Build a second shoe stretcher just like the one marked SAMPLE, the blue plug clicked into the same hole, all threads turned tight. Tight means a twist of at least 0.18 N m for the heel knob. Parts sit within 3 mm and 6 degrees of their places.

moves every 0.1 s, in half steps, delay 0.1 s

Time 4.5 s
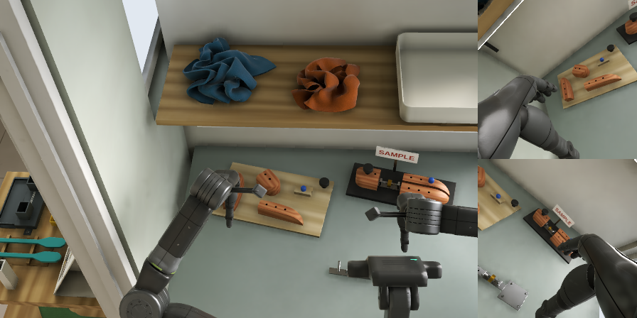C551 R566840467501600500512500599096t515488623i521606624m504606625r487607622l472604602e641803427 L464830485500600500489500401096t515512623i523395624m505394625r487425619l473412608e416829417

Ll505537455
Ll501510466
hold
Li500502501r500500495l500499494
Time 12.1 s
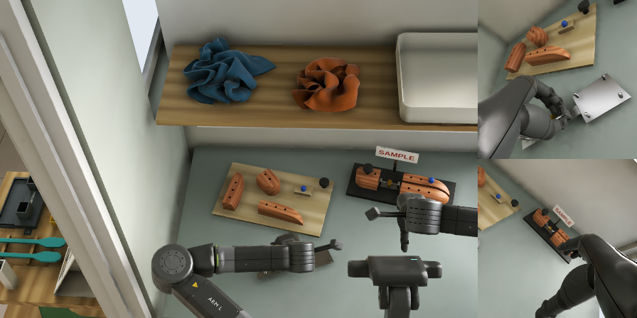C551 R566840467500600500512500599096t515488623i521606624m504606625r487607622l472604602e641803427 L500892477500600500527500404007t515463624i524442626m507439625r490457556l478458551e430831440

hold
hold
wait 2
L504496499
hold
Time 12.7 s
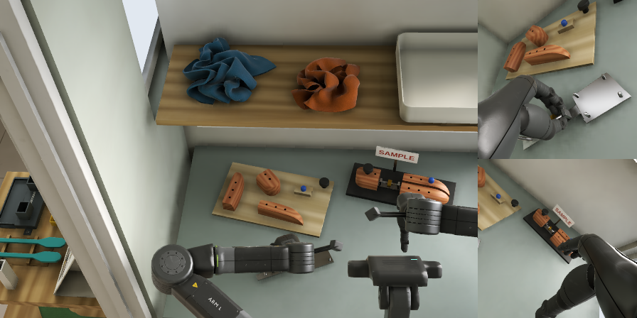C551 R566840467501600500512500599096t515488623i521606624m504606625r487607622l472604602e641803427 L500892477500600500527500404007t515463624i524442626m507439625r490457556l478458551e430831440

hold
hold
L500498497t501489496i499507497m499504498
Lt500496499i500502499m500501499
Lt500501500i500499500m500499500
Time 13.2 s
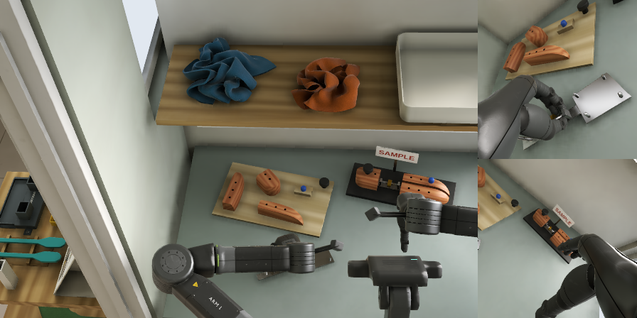C551 R566840467501600500512500599096t515488623i521606624m504606625r487607622l472604602e641803427 L500892477500600500527500404009t515464625i524442626m506438625r490457556l478458551e430831440

L502496499t500501500i500499500
Lt500501500i500498500m500498500
Lt500502500i500498500m500498500
Lt500506500i499493500m500495500r500501501l500501501
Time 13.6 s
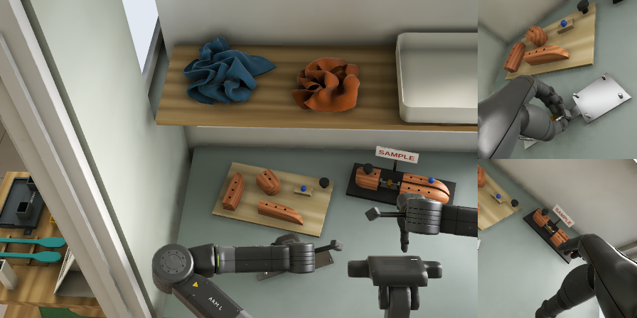C551 R566840467501600500512500599096t515488623i521606624m504606625r487607622l472604602e641803427 L500892477500600500527500404014t515467625i524439626m506436625r490457556l478458551e430831440

Lt500510499i500490500m500491500r500501502
Li500492500m500494500r500502506l500501504
Lt500505500i500496500m500498500r500501504l501503505
Lm500501500r500501507l501502506
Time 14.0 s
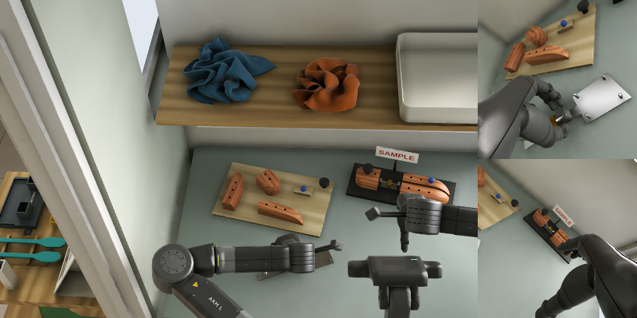C551 R566840467501600500512500599096t515488623i521606624m504606625r487607622l472604602e641803427 L500892478500600500527500404031t515475624i524430626m506429625r490459561l478460555e430831440

Lr500501505
Lr500501503l500499503
Lr500500501l500500502
L500496497r500500501
Le502494499
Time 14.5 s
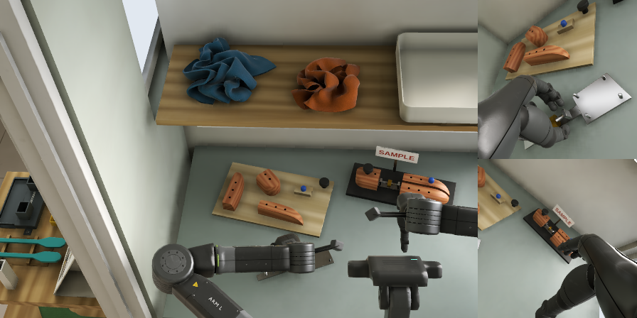C551 R566840467501600500512500599096t515488623i521606624m504606625r487607622l472604602e641803427 L500892477500600500527500404031t515476625i523430626m506430625r490460566l478461560e430831440

hold
L502496499
hold
hold
L502494499t500502500i500498500m500498500
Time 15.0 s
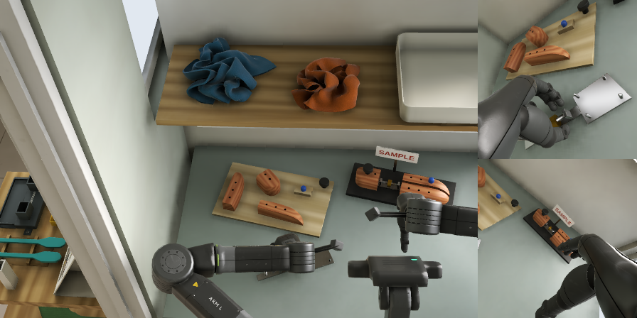C551 R566840467501600500512500599096t515488623i521606624m504606625r487607622l472604602e641802427 L500892478500600500527500404031t515476625i523430626m506430625r490460566l478461560e430830440

L500478500t500508500i500492500m500492500
L498460504501496502500t500509500i500491500m500491500
L487444519500490500500
L476440538500482500500
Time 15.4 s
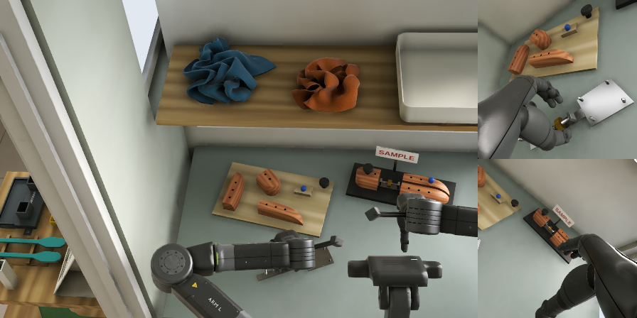C551 R566840467500600500512500599096t515488623i521606624m504606625r487607622l472604602e641802427 L499886479500600500530500405048t515484625i523422626m506421625r490460566l478461560e430828439

L461454558500472500500e500484493
L452472573501464502500
L446488585501460502500
L442494587500458500500
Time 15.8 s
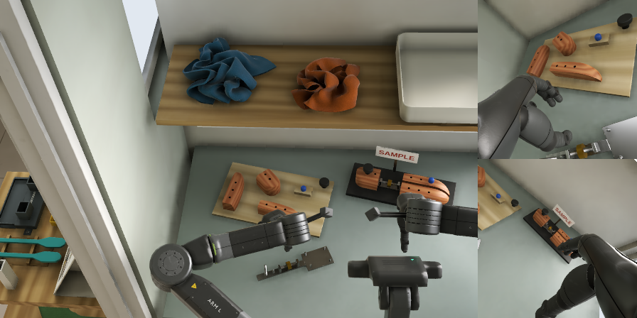C551 R566840467500600500512500599096t515488623i521606624m504606625r487607622l472604602e641803427 L489879495500600500553500415049t515485625i523421626m506421625r490460566l478461560e431826439

L441498588500458500500
L442498587501458502500e527496527
L444498589501458502500
L442496590503458500500
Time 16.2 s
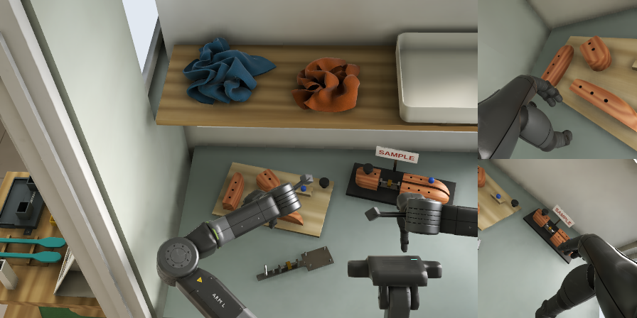C551 R566839467501600500512500599096t515488623i521606624m504606625r487607622l472604602e641802427 L479879511500600499572499431049t515485625i523421626m506421625r490460566l478461560e435826444

L444498589503458500500
L444498589502458503500
L446498585501460502500
L451498576501464502500e559506543
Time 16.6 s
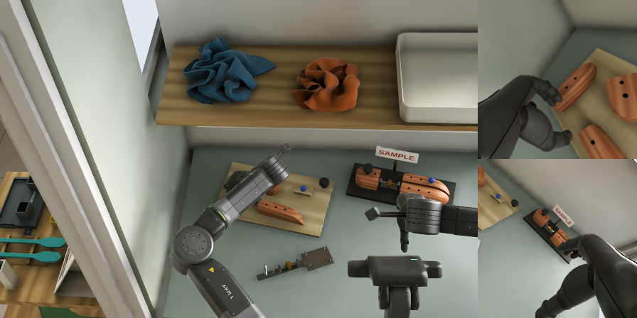C551 R566840467501600500512500599096t515488623i521606624m504606625r487607622l472604602e641802427 L466879530501600499590499457049t515485625i523421626m506421625r490460566l478461560e444828452

L462498560503472500500e552508536
L475498541504480502500e541504525
L487498519e522508516
L495496506501496502500e513502508
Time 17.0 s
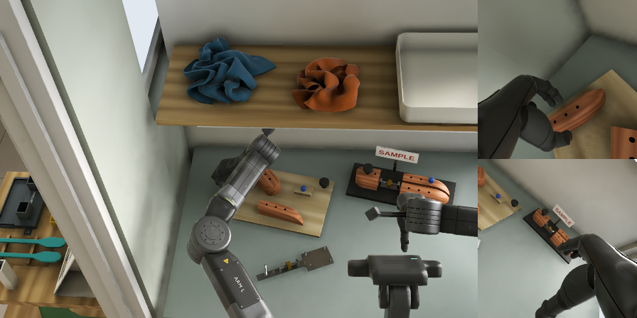C551 R566839467501600500512500599096t515488623i521606624m504606625r487607622l472604602e641802427 L461880538500600500595500468049t515485625i523421626m506421625r490460566l478461560e452829457

L502498499
hold
hold
hold
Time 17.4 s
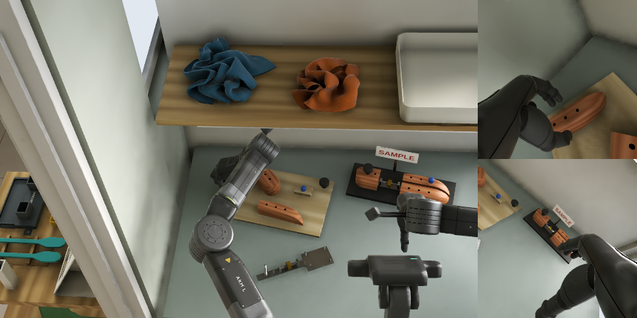C551 R566840467501600500512500599096t515488623i521606624m504606625r487607622l472604602e641803427 L461880538500600500595500468049t515485625i523421626m506421625r490460566l478461560e452829457

L500512497
L499528496
L499540496
L500538497t500496500i500503500m500503500
L502532499t500490500i500509500m500508500
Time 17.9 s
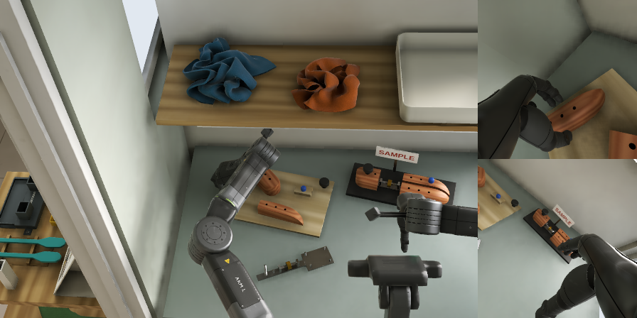C551 R566840467501600500512500599096t515488623i521606624m504606625r487607622l472604602e641803427 L460886538500600500595500468049t515485625i523421626m506421625r490460566l478461560e451832457

L502526499t500487500i500513500m500512500
L500514497t500493500i500508500m500508500
L502504496t501494498i500503499m500502499r500500499l501500499
Lt502483495i499507497m499505497r500500497l501500497
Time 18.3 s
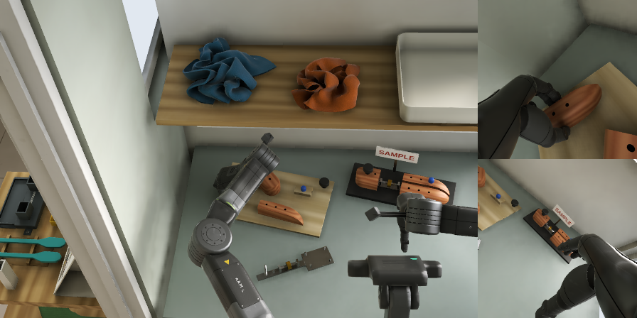C551 R566839467501600500512500599096t515488623i521606624m504606625r487607622l472604602e641803427 L460890538500600500595500468033t514478625i524429626m507429626r490460566l478461560e451834458

Lt503474492i499512496m499509496
Lt503476493m499510497r500500497l501500497
Lt503476493i498514497m500512497r500500497l501499497
Lr500500497
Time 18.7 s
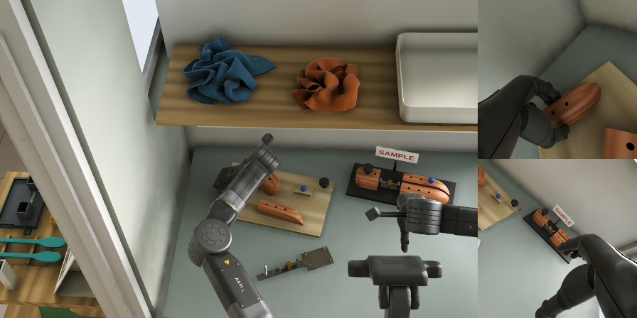C551 R566840467501600500512500599096t515488623i521606624m504606625r487607622l472604602e641803427 L461890538500600500595500468031t515475624i524429625m506429625r490460562l479461556e451834458

Lr500500497l500500498
Lr500500497l500500498
hold
hold
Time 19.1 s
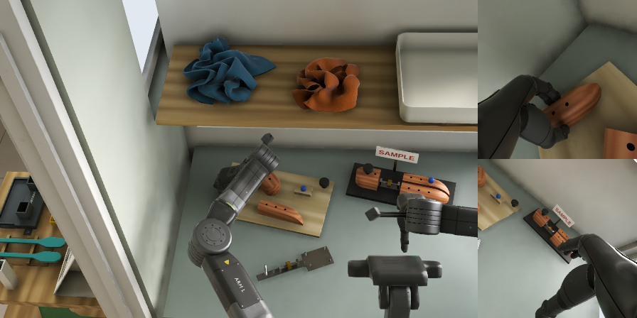C551 R566840467500600500512500599096t515488623i521606624m504606625r487607622l472604602e641803427 L461890538500600500595500468031t515476624i523430625m507429625r491460558l479460553e451834458

L503480498m499511496r499499498l500499499
L505460494500502500500
L515434484500506500500
L528426467500512500500r500498499l500499499e489460481
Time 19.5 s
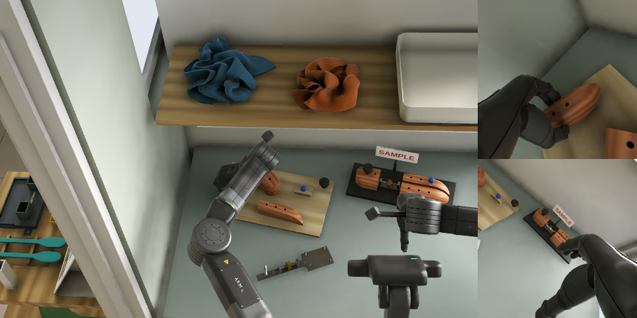C551 R566840467501600500512500599096t515488623i521606624m504606625r487607622l472604602e641803427 L462882536500600500594500466031t515476624i523430625m506430625r490459557l478459552e450831457

L548438450500522500500e478460474
L563458434500530500500
L573482424500534500500
L577492419500534500500
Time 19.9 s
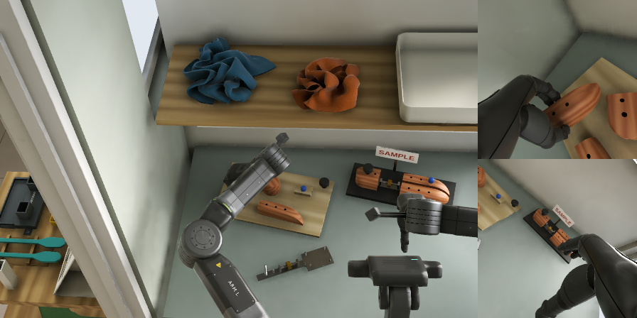C551 R566840467501600500512500599096t515488623i521606624m504606625r487607622l472604602e641802427 L473875525500600500587500450031t515476624i523430625m506430625r490458556l478458551e444825451

L580496416500536500500
L582496415500536500500e487490485
L580496416497536500500e496488491
L578498418497536500500e500486493
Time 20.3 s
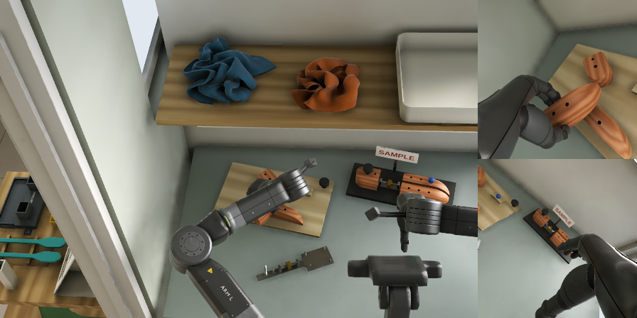C551 R566840467500600500512500599096t515488623i521606624m504606625r487607622l472604602e641802427 L488875509499600501572501431031t515476624i523430625m506430625r490458556l478458551e441823447

L581498418499538498500e502488496
L581498418499538498500e507486500
L582496415500538500500
L578498418498536501500
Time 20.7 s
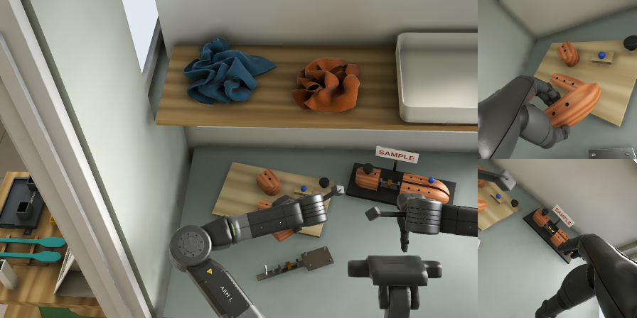C551 R566839467501600500512500599096t515488623i521606624m504606625r487607622l472604602e641802427 L504875493500600501553501415031t515476624i523430625m506430625r490458556l478458551e442821447

L578498420498536501500
L571498428499532498500
L556500441499526498500e524484509
L538502460499518498500
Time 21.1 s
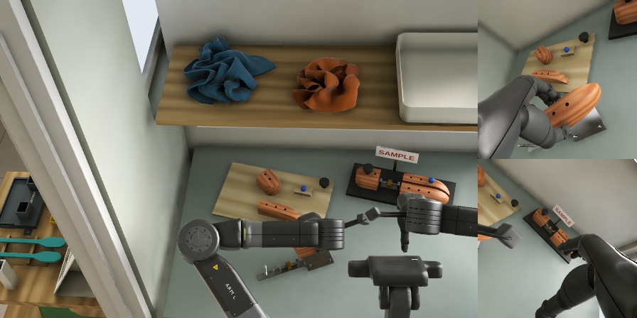C551 R567840467500600500512500599096t515488623i521606624m504606625r487607622l472604602e641803427 L517876479499600500533501405031t515476624i523430625m506430625r490458556l478458551e447818450

L519500479
hold
L500498497
Lt501475493m500510497r500499499
hold
